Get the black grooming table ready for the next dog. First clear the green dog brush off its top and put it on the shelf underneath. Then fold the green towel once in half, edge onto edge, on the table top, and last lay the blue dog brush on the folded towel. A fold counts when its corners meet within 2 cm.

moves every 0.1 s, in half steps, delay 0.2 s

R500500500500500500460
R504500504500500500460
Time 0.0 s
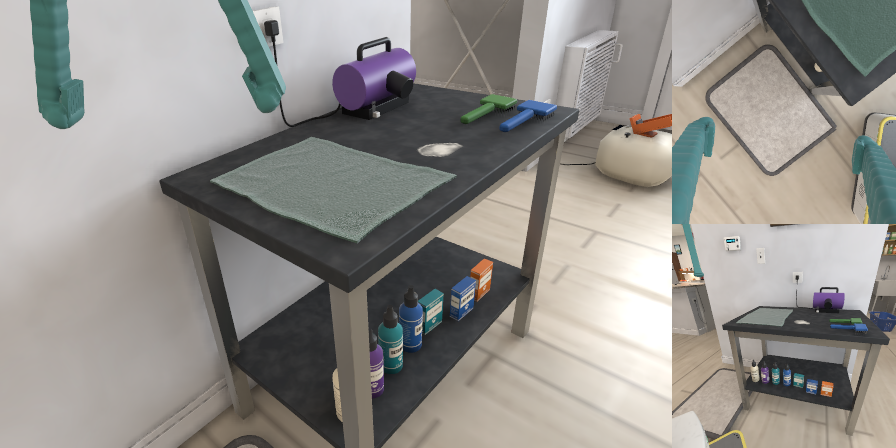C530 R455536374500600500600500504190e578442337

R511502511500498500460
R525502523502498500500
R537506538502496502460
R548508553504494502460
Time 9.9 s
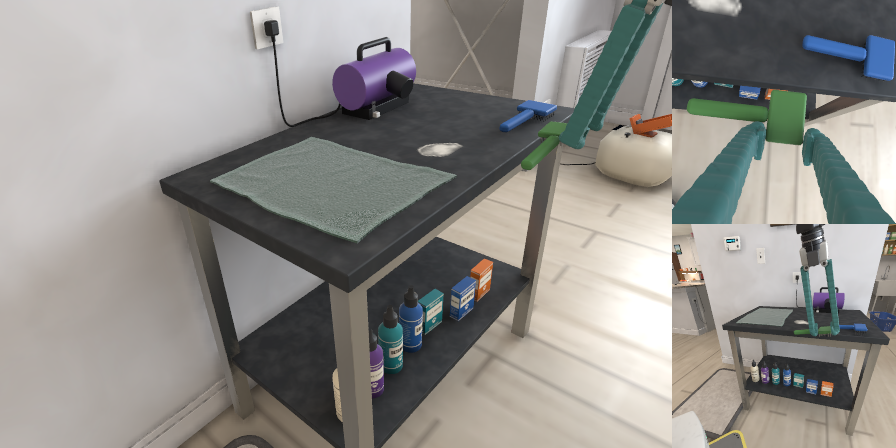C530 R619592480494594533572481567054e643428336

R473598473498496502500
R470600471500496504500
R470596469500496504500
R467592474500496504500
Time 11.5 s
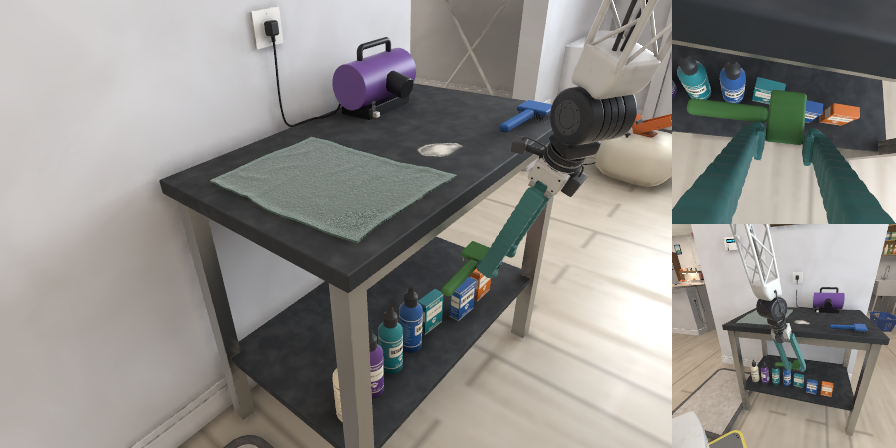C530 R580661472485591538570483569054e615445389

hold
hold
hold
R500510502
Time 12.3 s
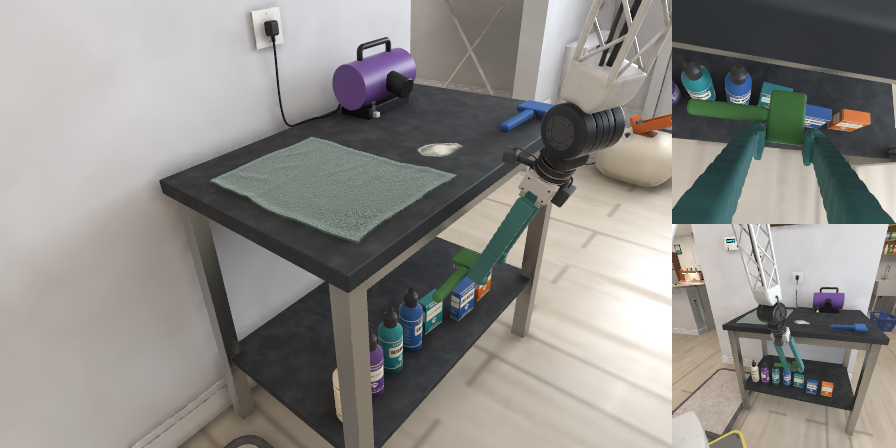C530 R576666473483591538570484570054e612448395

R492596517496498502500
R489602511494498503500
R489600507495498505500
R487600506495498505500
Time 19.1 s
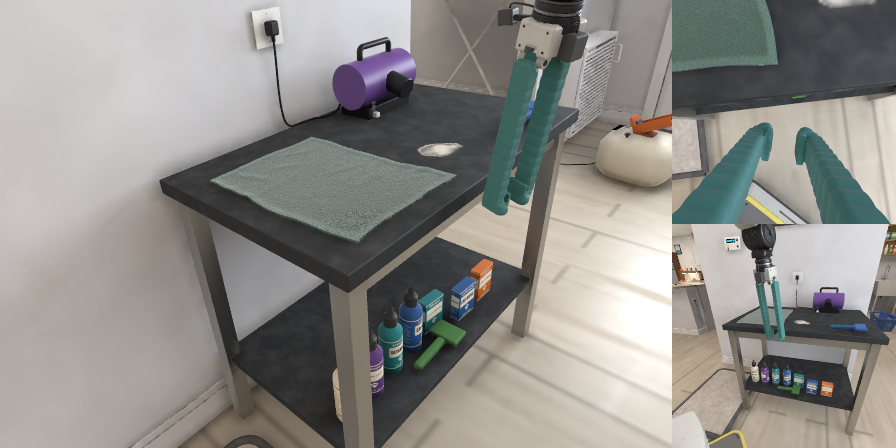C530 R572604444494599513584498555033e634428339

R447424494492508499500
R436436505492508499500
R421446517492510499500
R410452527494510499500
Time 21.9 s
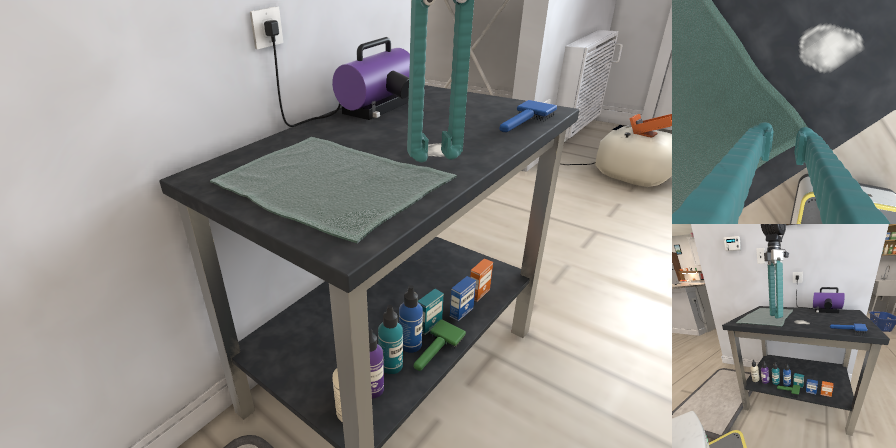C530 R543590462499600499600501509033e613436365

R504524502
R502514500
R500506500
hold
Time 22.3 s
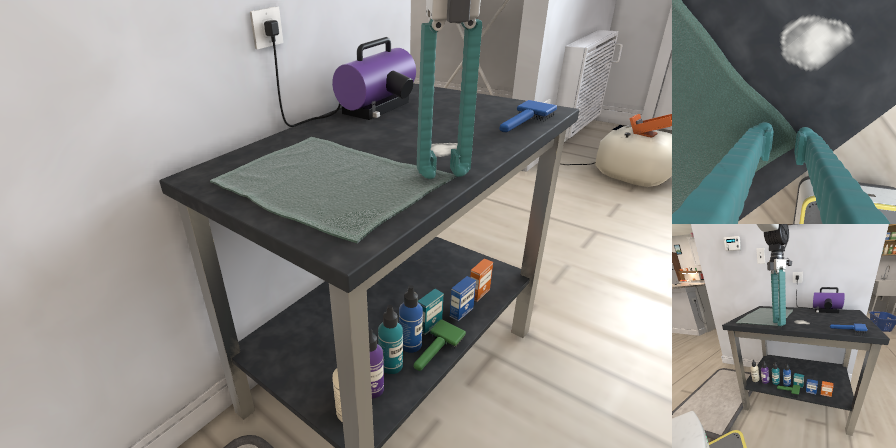C530 R547598463499600500600501505033e613437367

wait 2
R500502500
hold
R500502500
R500502500
R500504500
R500504500500500500490
R500502500500500500490
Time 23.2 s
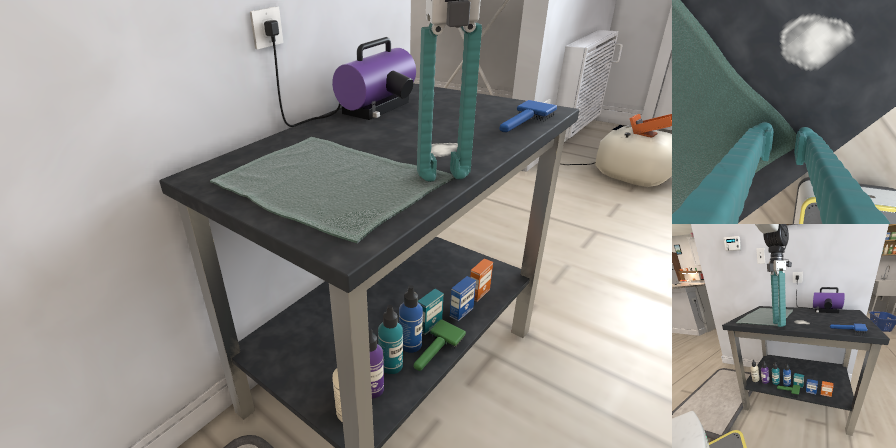C530 R547599463499600500600501505032e612437367

R500502500500500500490
R500504500
R502504500500500500490
R502504500500500498490
R502502500500500498490
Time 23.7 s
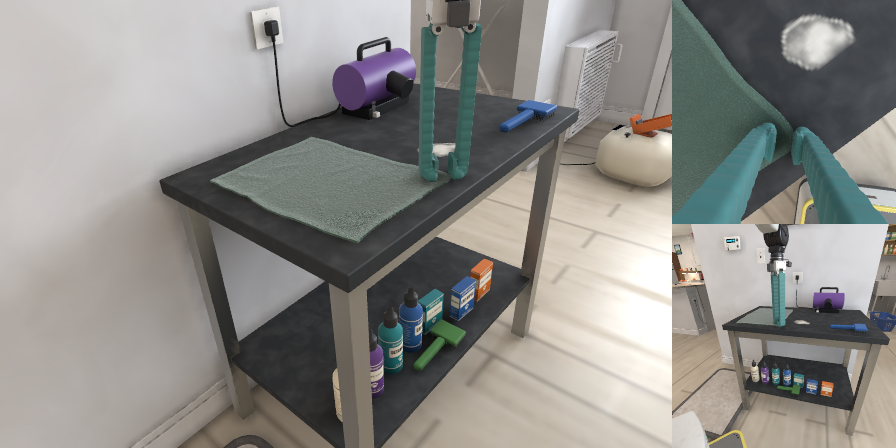C530 R546600463499600500600501505022e612437367

R502504500500500498492
hold
R502504500500500500500
hold
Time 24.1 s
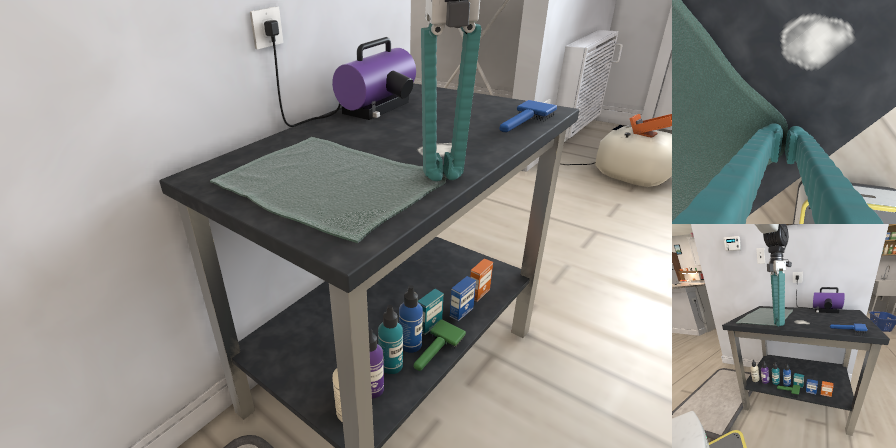C530 R547600463499600500600500505005e612437367

R502502500
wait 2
R500500500
R502500500500500500495
R502502500
hold
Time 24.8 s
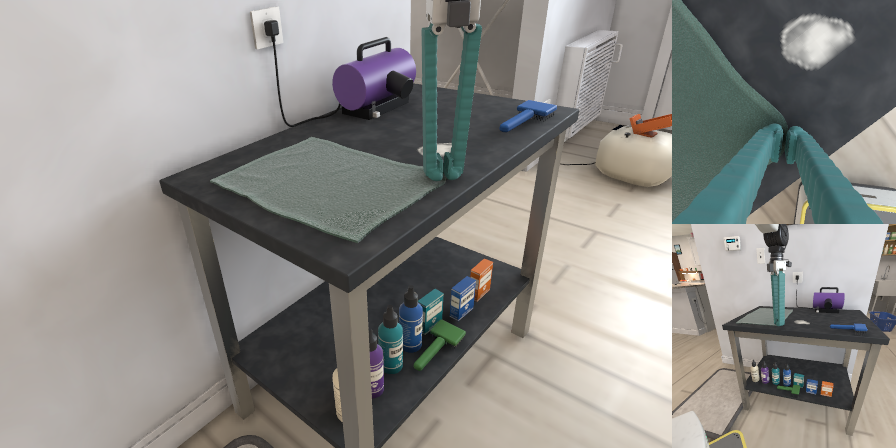C530 R547599463499600500600501505005e612437367

R500502500500500498500
hold
hold
hold
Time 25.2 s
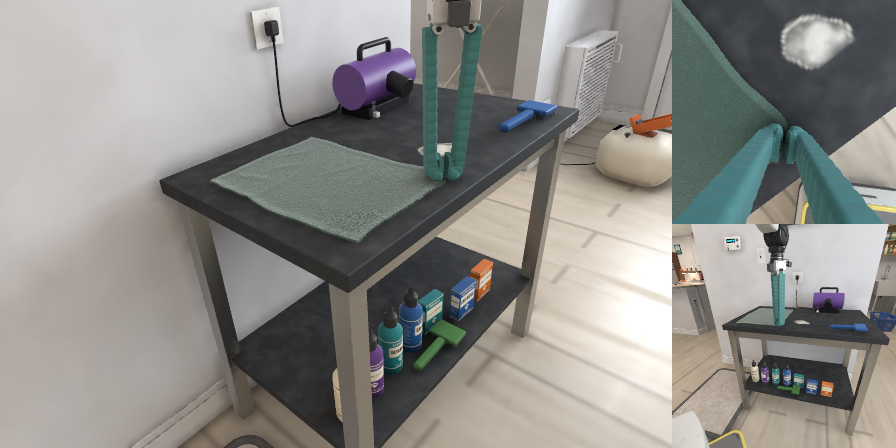C530 R547599463499600500600501505004e612437367

hold
hold
hold
hold
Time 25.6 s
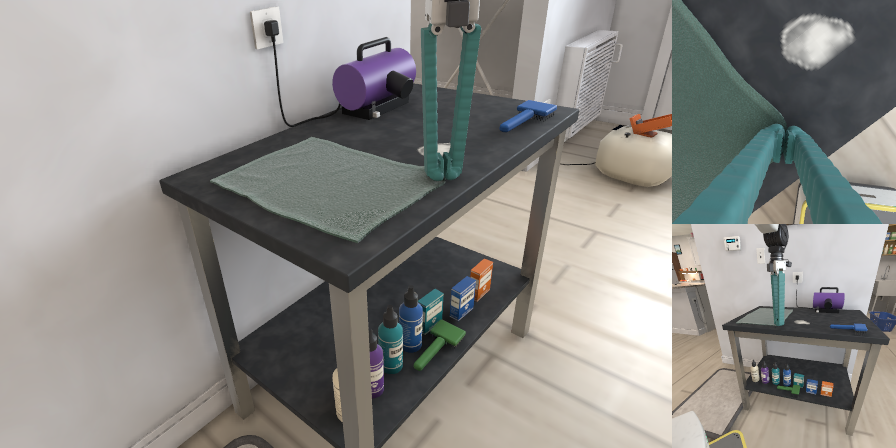C530 R547599463500600500600500505000e612437367

hold
R500496498
R498488496
R493474491500494500500
R486464484500488500500
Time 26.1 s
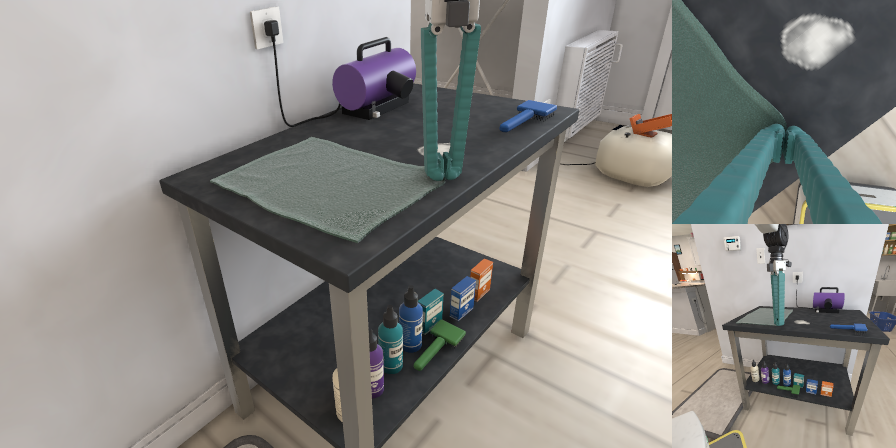C530 R547599463500600500600500505000e612437367

R479456476500480498500
R472454471500474498500
R468456467498468500500
R466462464498466500500
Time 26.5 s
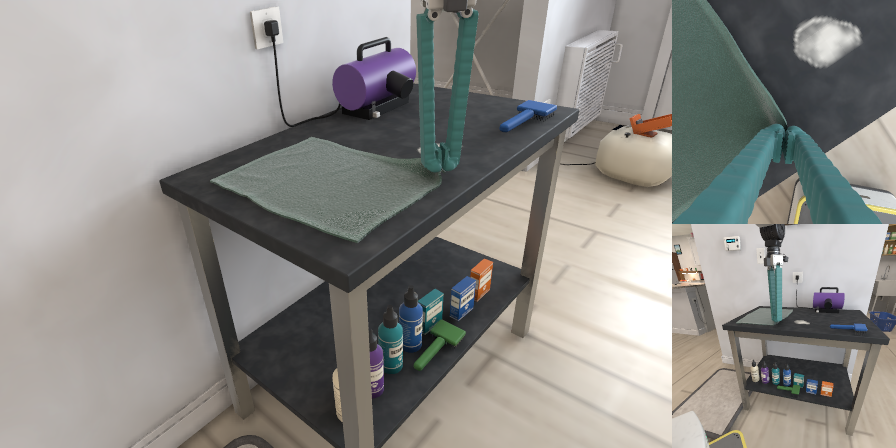C530 R544592460500600501599500513000e613436363

R463470462498464500500
R461474458498464500500
R461480460498464502500
R461482458498464502500
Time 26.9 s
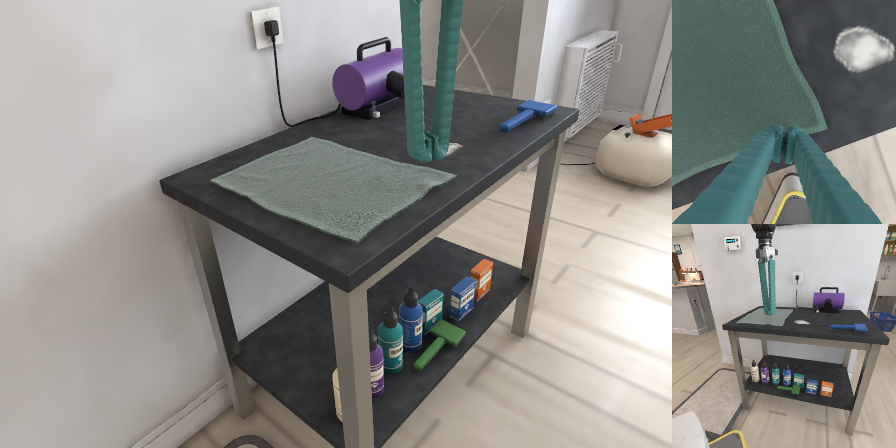C530 R536584452501600501593499537000e613435358

R461486458498464502500
R461490458498464500500
R461498458498464500500
R461504458498464502500
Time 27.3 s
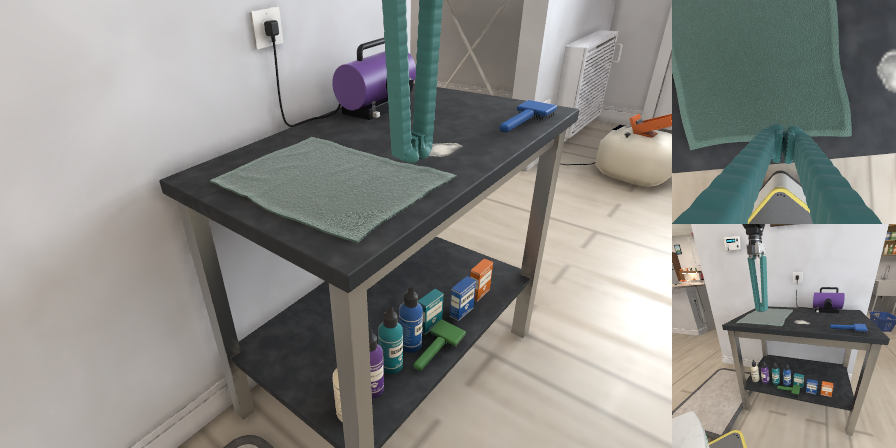C530 R528580443500600501580499560000e612434354

R461510456498462502500
R461514456498462502500
R461520458498466500500
R463524460498468500500
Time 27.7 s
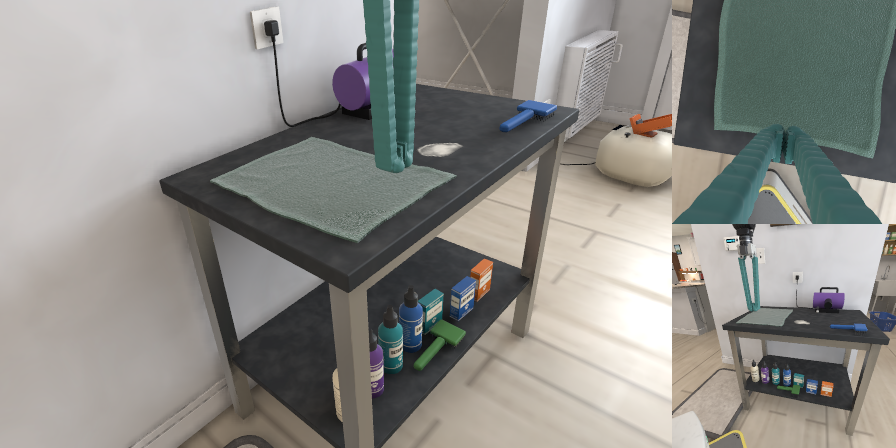C530 R520581434501600501560499580000e609434351

R463532462498470502500
R464536464498474502500
R468540467498480502500
R472542469498484502500
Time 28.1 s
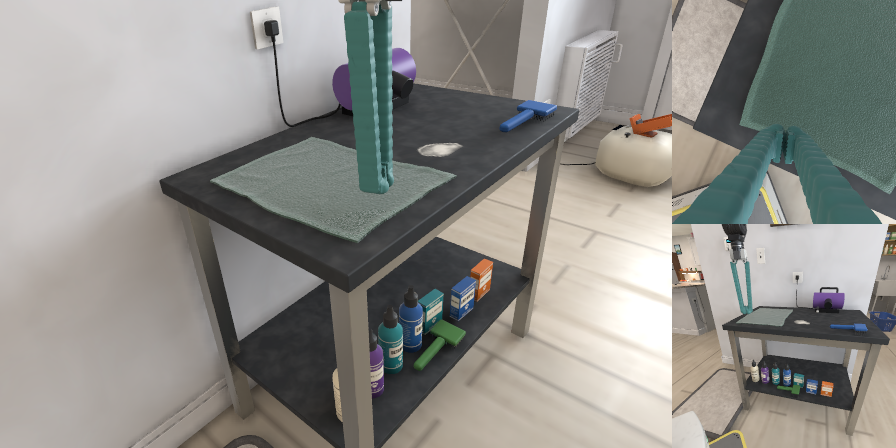C530 R511586425501600501539499592000e605435350

R479534476498490502500
R484526484498494502500
R491518489
R495512493
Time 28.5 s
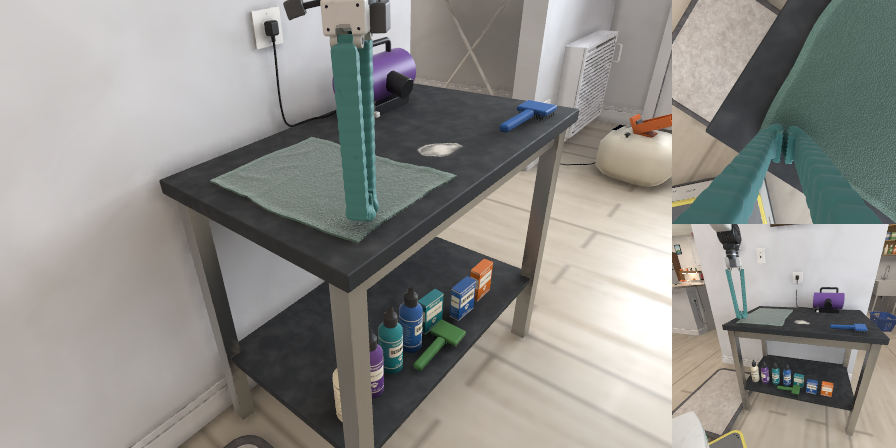C530 R505594419501600501528499596000e600436350

hold
hold
hold
hold
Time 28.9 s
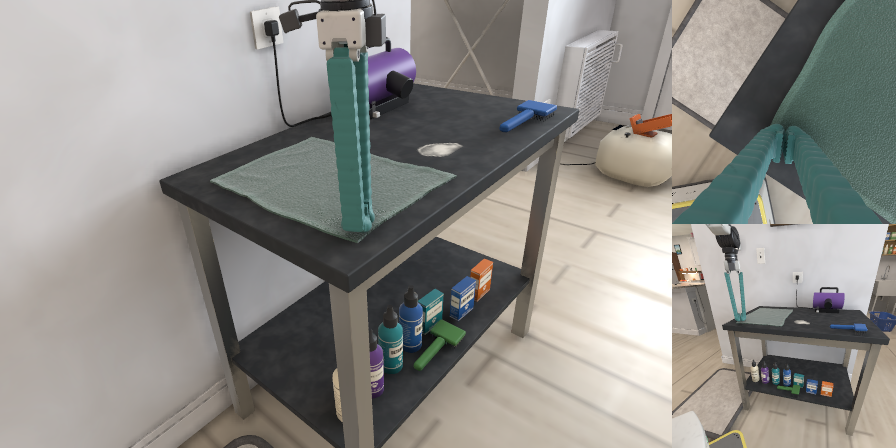C530 R504597417500600500526500596000e599437351

R500500500500500500533
hold
hold
hold
hold
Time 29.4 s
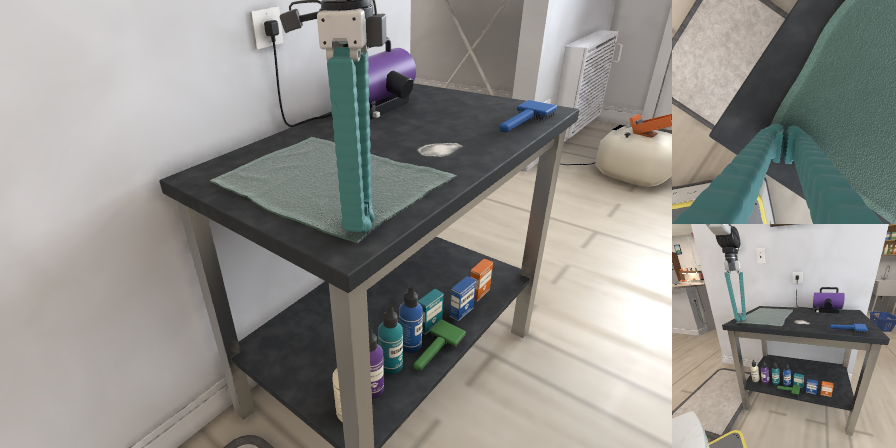C530 R504597417500600500526500596000e599437351

hold
hold
hold
hold
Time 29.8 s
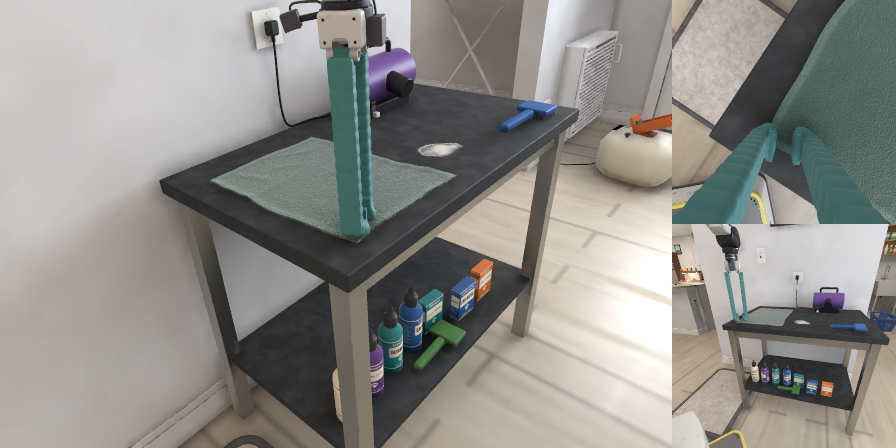C530 R504597417500600500526500596026e599437351

hold
R500492500
R500486502
R497476506
R492468515500502500500
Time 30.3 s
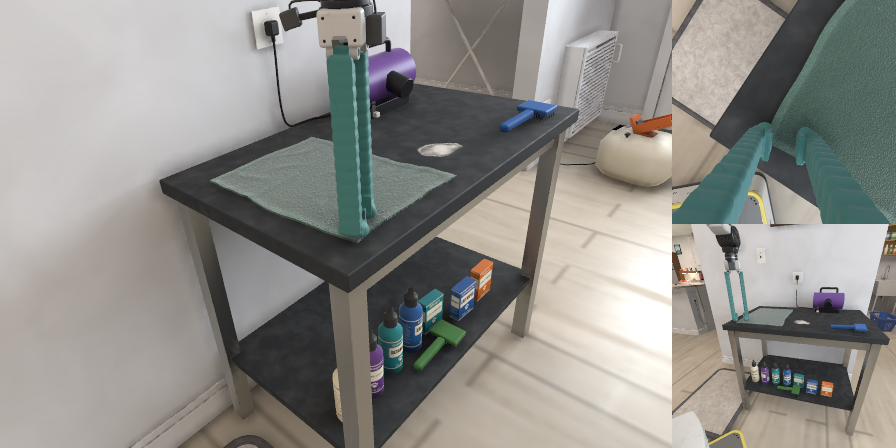C530 R504596417500600500526500596033e599436351

R483458530500504500500
R475452547500506500500
R465452564500508500500
R456454576500510500500
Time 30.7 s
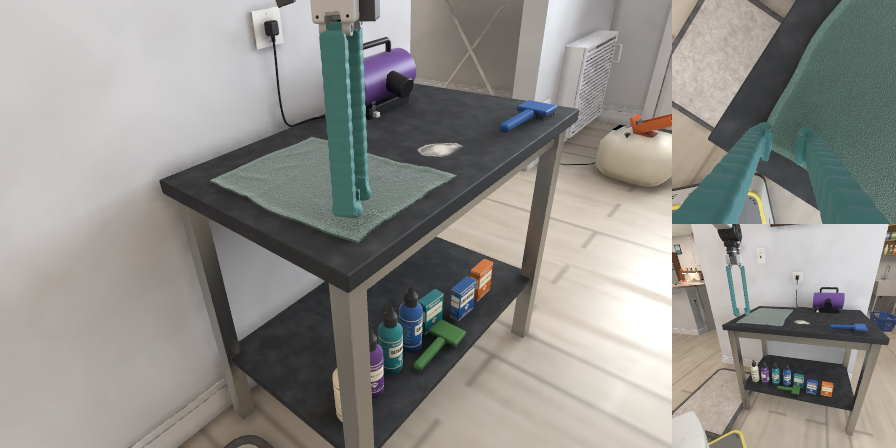C530 R501589422500600500528500596033e599437351

R451456584500512500500
R450456588502512500500
R452456588502512500500
R454458586502510500500
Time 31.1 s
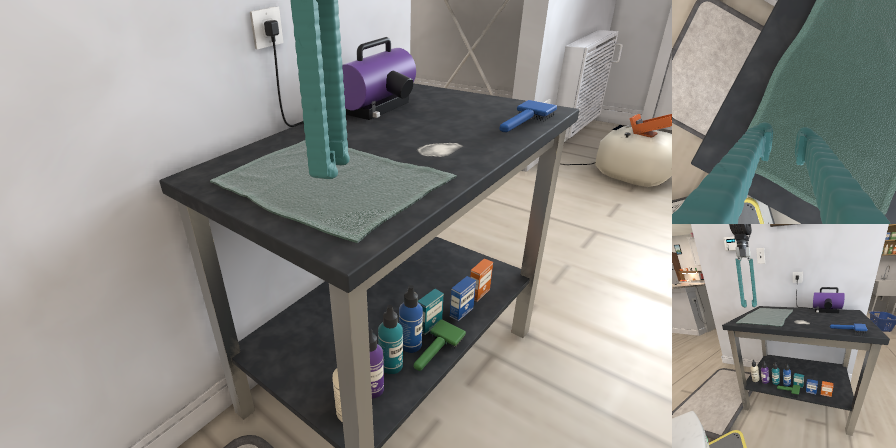C530 R492579438500600499536501593033e591441361

R460466575502510502500
R467472560502508502500
R477478541
R485488526502504500500
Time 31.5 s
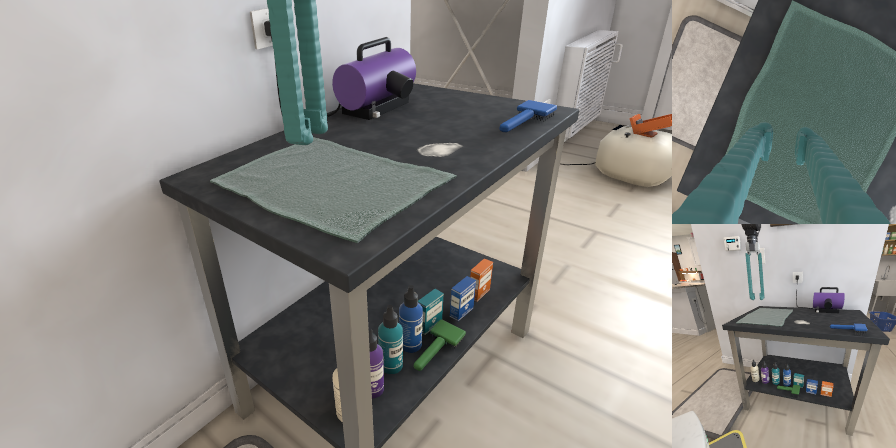C530 R483570455500600499542501591033e580449373

hold
R498498504
R502498500502500502500
R502500500
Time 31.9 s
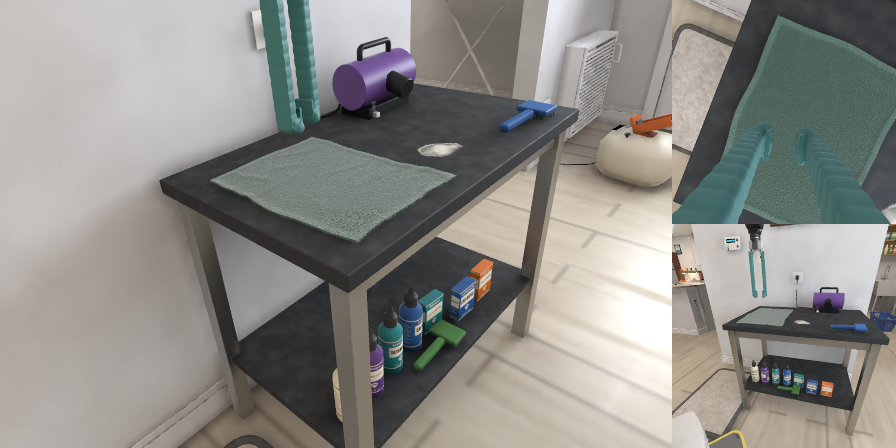C530 R480568460501600499545500590033e576453377

hold
hold
R508502501500504500500
R520506502500508500500
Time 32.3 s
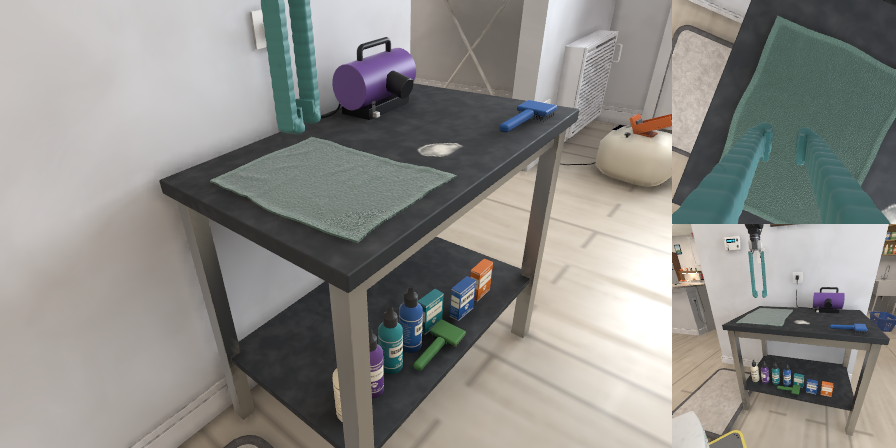C530 R480568460500600500545500590033e577452376

R538514502500518500500
R557520501500526500500
R571524502500532500500
R579526503500534500500
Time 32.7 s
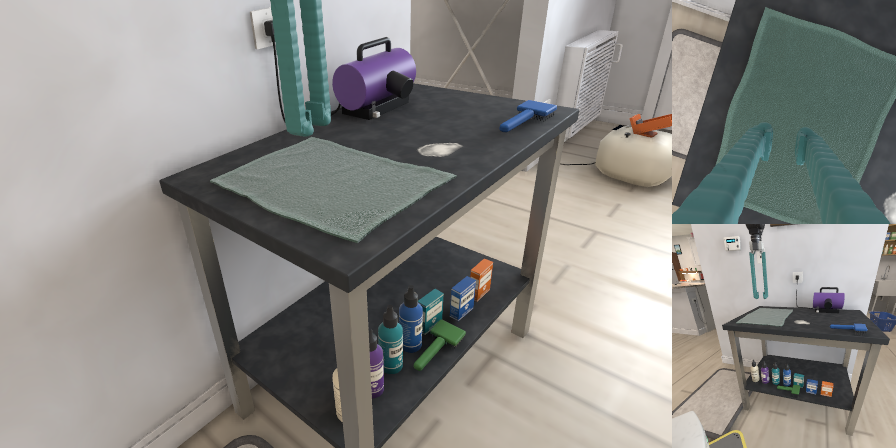C530 R486570460500600500553500585033e580450376

R583528502500536500500
R583530504500538498500
R583528504500538498500
R581530505502538498500
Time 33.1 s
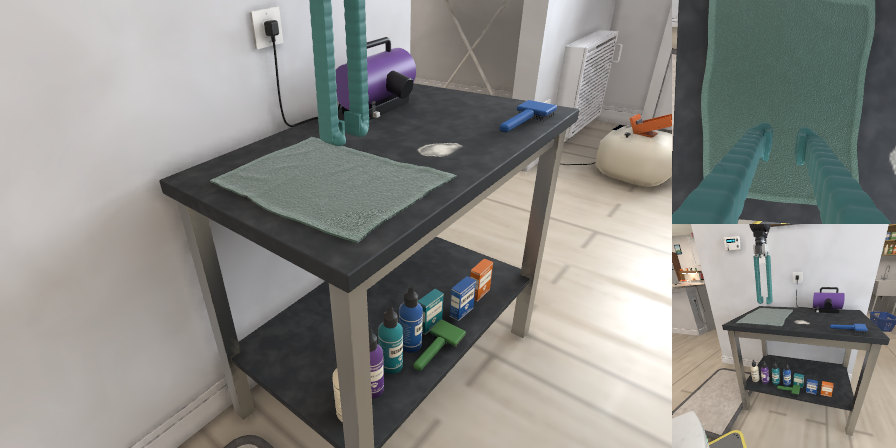C530 R502576461499600500573501569033e591445372

R583528502502538498500
R583530502500536498500
R583530502500536498500
R581530505500536498500
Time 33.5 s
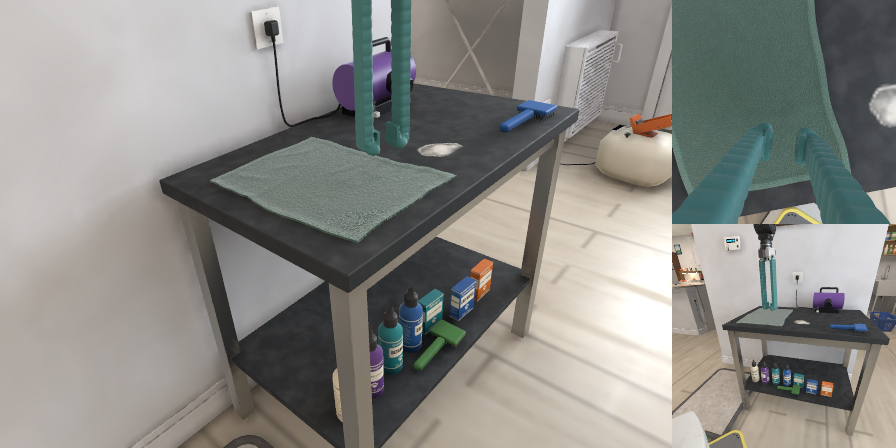C530 R520583462499600500589501545033e601441369

R581528503500536496500
R579530503500536496500
R565532503502530498500
R549532502502522498500
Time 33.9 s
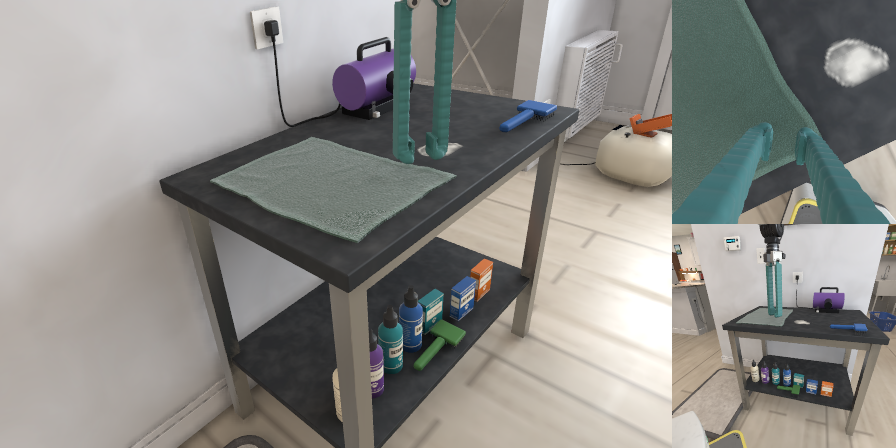C530 R537590463499600500598501520033e609438367

R530532502502514498500
R514532500
R504522500500502498500
R502514500
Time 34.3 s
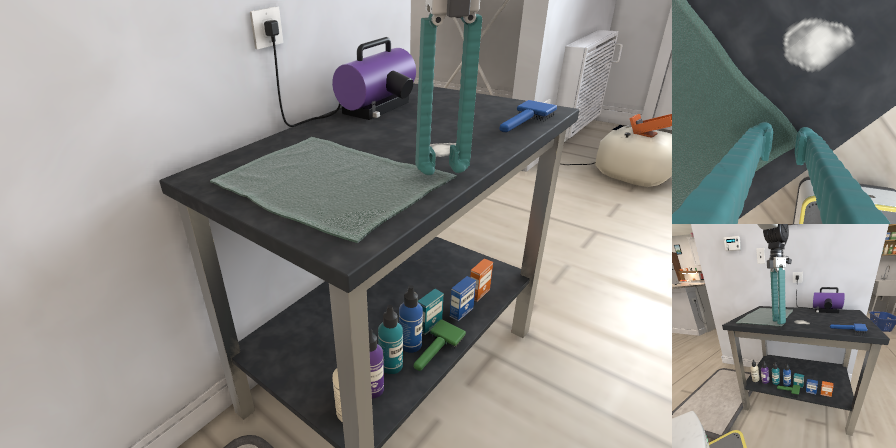C530 R546597463499600500600501505033e613437366

R500504500
hold
hold
hold
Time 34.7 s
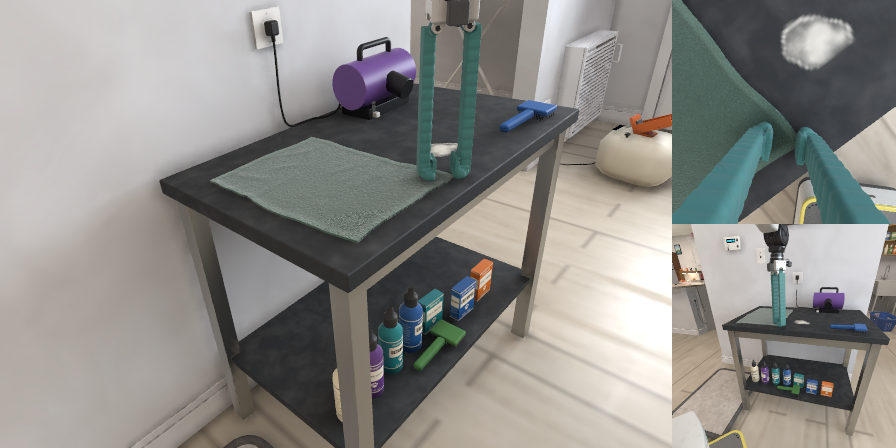C530 R547599463500600500600500505033e612437367

R500502500
R500504500
R500504500
R500504500
hold
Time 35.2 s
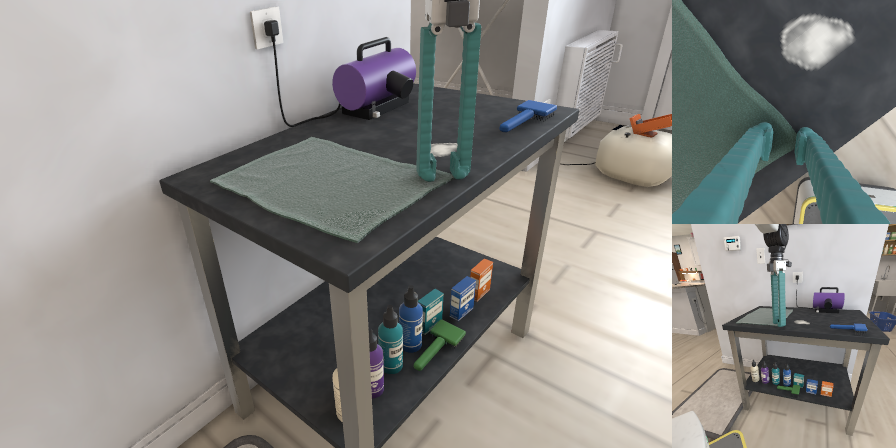C530 R547599463500600500600500505033e612437368

R500506500500500500490
R500506500500500500490
R500504500500500498490
R500506500
R500506500500500498490
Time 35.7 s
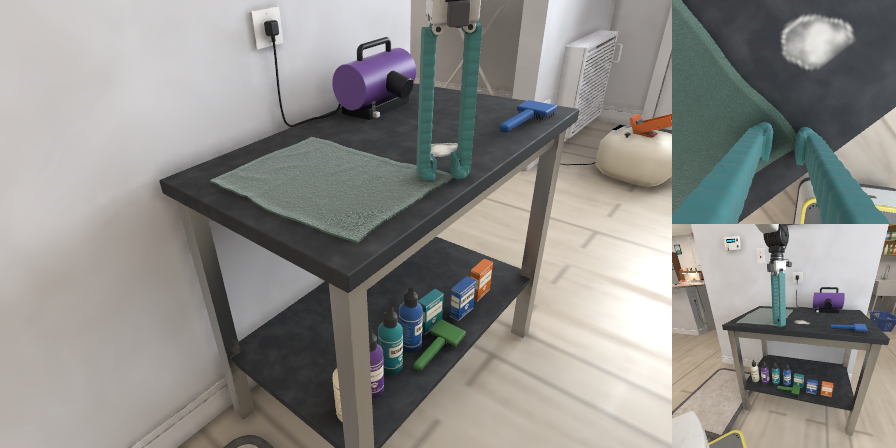C530 R547600463499600500600501505033e612437367

R504506500500500500490
R504506500500500500490
R504506500500500498490
hold
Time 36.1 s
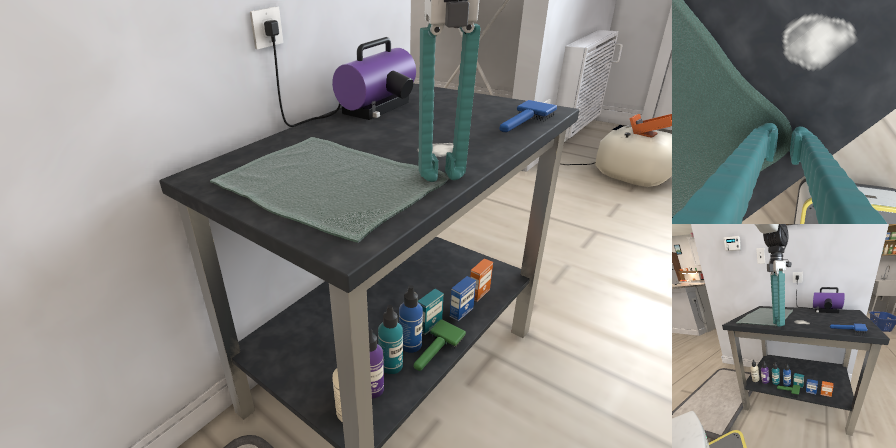C530 R546600463499600500600501505016e612437367

R502506500500500498497
R504506500
hold
hold
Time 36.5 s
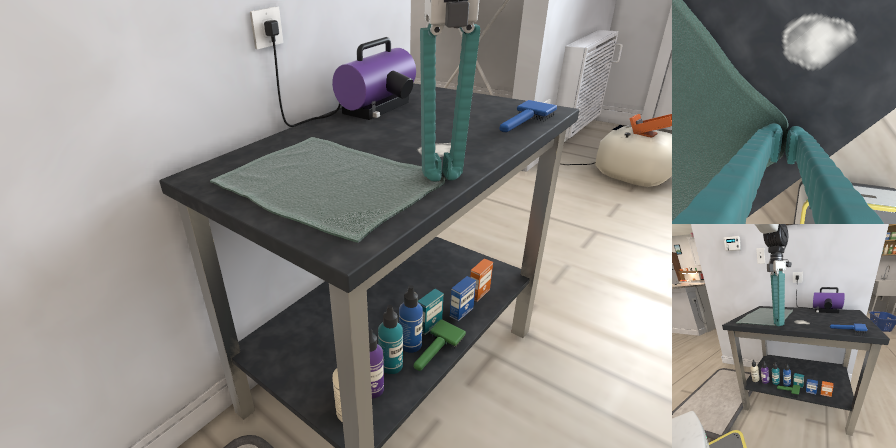C530 R546600463499600500600501505006e612438368

hold
R502502500
R504504500
R504504500500500498495
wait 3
R502504500
hold
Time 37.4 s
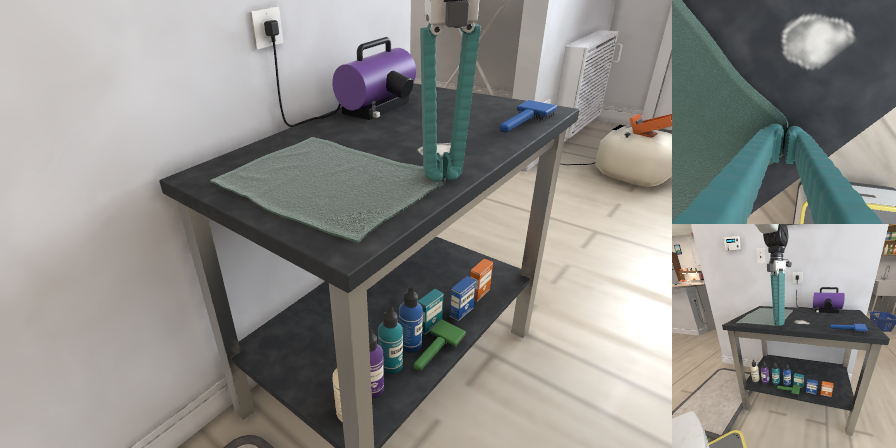C530 R546600463500600500600500505000e612438368

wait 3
R500498498
R497488494
R493474491
R490466487
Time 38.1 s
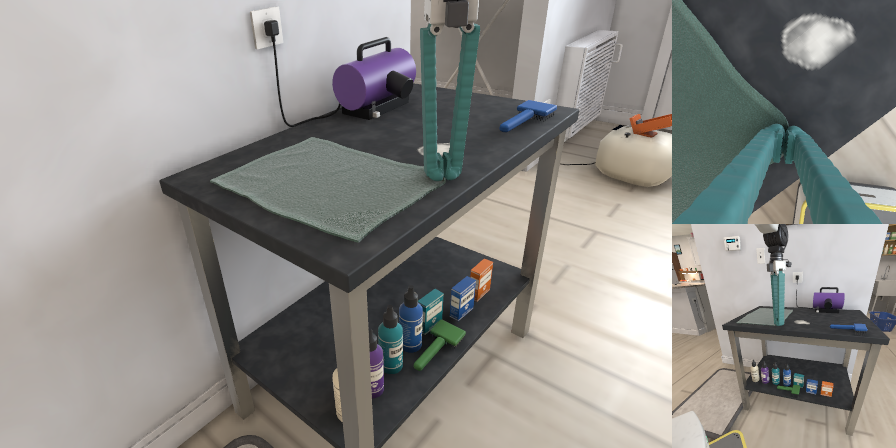C530 R546600463500600500600500505000e612438367

R491470489
R493480493
R496490498
hold
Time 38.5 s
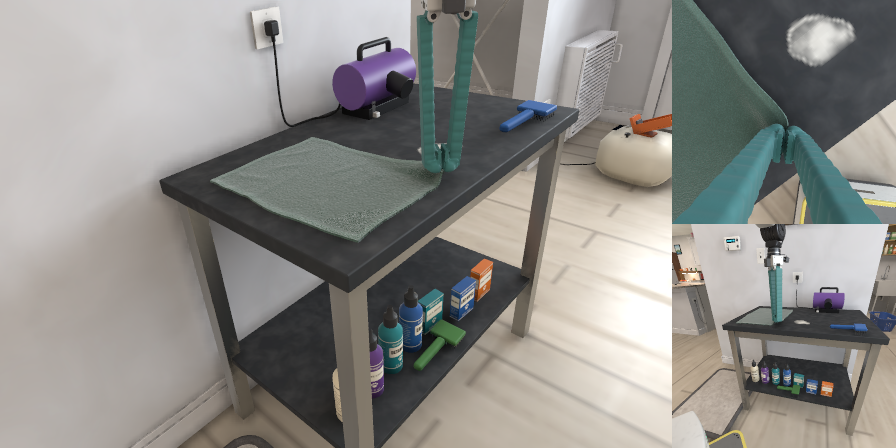C530 R545593461500600500600500505000e613436364

R500500500
hold
hold
R498496496500496500500
R495488493500490500500
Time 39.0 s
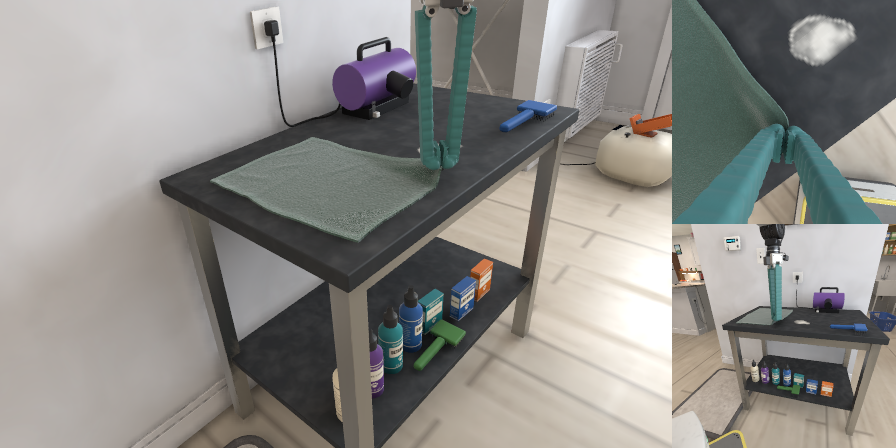C530 R544592460500600500600500505000e613436364

R488478487500482500500
R482472480500476502500
R475468473500470502500
R472466469500466500500
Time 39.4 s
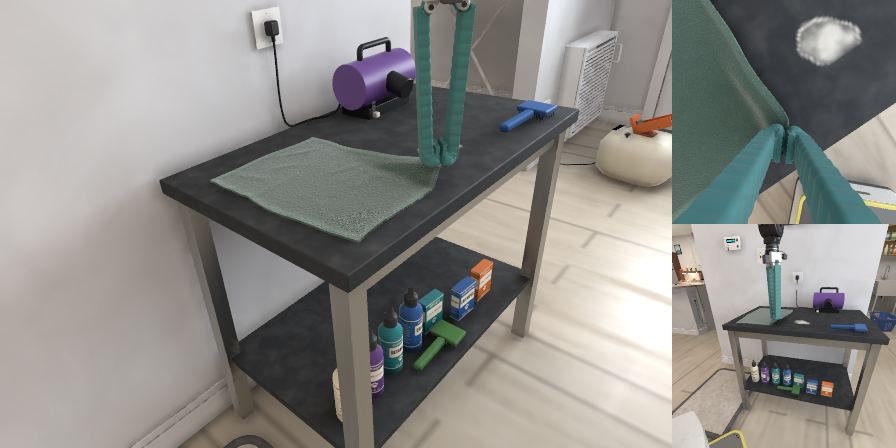C530 R543590459500600500600500510000e613436363

R468472466498464500500
R463476462498462500500
R463480460498462500500
R461482456498464500500
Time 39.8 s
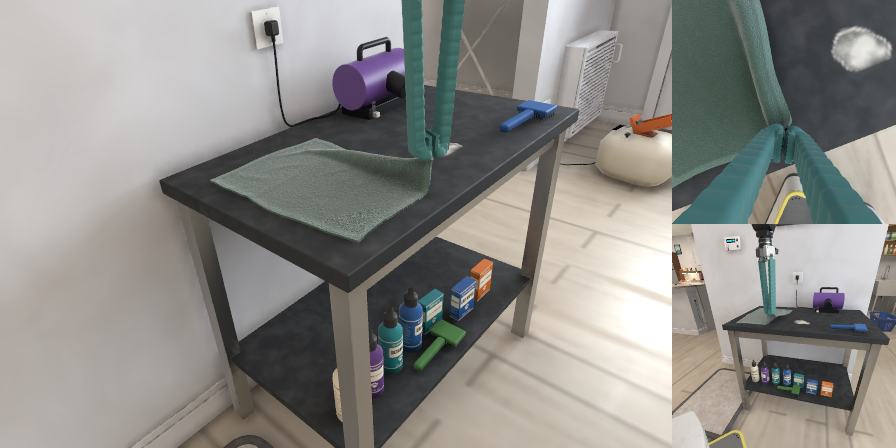C530 R537583452500600501594500535000e613435358

R461486458498464502500
R461490456498462502500
R461496456498462502500
R459504456498464500500
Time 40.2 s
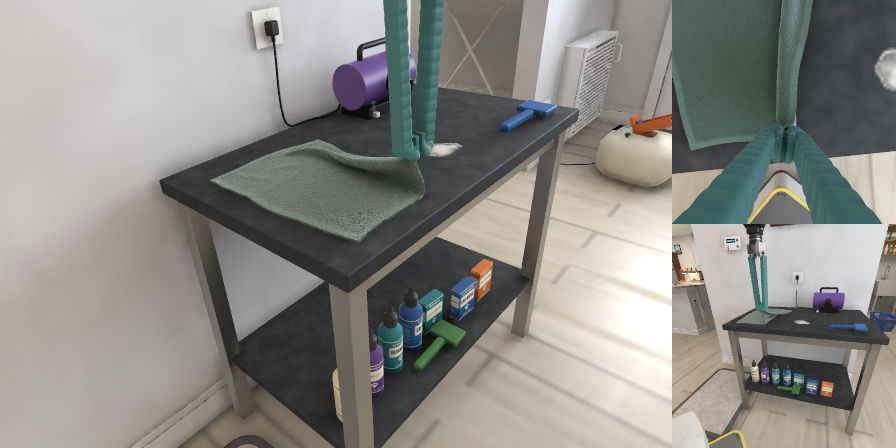C530 R528579444500600501580499559000e612434354

R461510458498464500500
R461516458498464502500
R461520458498464502500
R463522460498466502500
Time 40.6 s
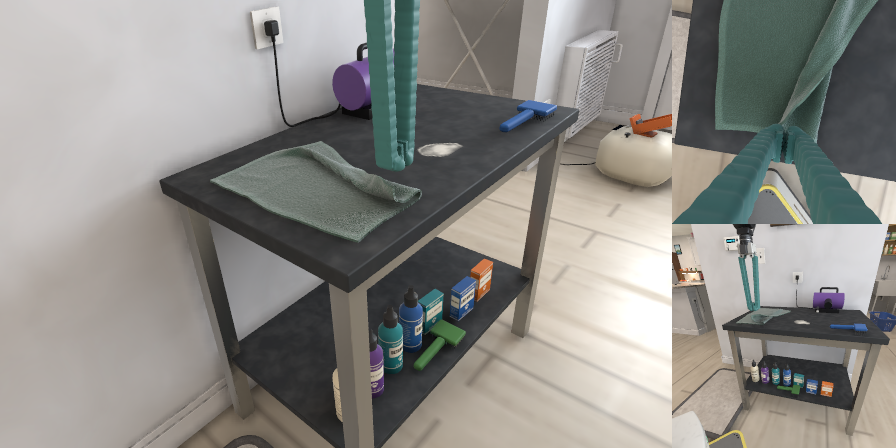C530 R520580434501600501561499579000e609434351

R475516475498480502500
hold
hold
R500500500500500500500
